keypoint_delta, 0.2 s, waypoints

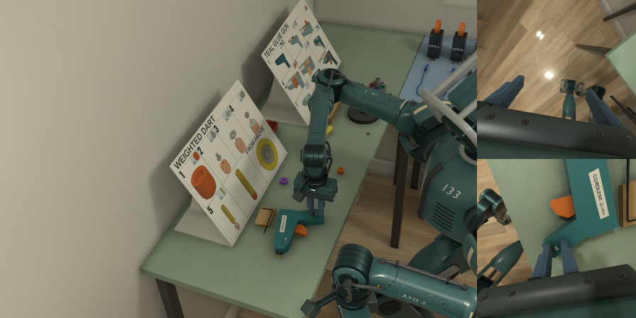R 94 1205 1142, 0 100 2, -92 0 40, 17. L 113 1025 636, 0 100 0, -13 0 99, 110. Base. Camera 2068, -7 65 75, 99 10 0

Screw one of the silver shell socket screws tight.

R500500500484500507516500494 B500500500
